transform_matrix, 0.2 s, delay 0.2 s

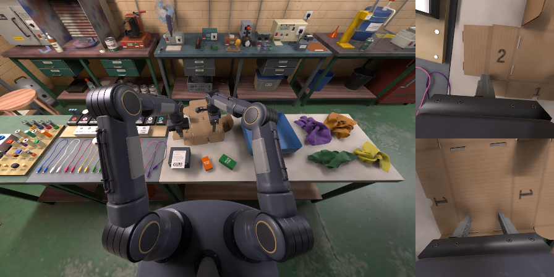R 633 -30 14, 0 0 -100, 98 18 0, 61. L 546 159 34, 2 1 -100, 18 -98 0, 0. Base. Head 0 54. Camera 44 0 690, 59 0 -81, 0 -100 0
right matrix: -0.181 0.984 0.003 0.633 0.984 0.181 0.000 -0.030 -0.001 0.003 -1.000 0.014; gripper: 0.061
left matrix: 0.983 0.184 0.024 0.546 0.184 -0.983 0.005 0.159 0.024 -0.001 -1.000 0.034; gripper: 0.000
base: 0.000 0.000 0.000
head: 0.001 0.943

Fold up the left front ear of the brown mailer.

right matrix: -0.184 0.983 0.003 0.629 0.983 0.184 -0.005 -0.031 -0.006 0.002 -1.000 -0.004; gripper: 0.063
left matrix: 0.983 0.185 0.000 0.513 0.185 -0.983 0.002 0.158 0.000 -0.002 -1.000 0.014
head: -0.001 0.943
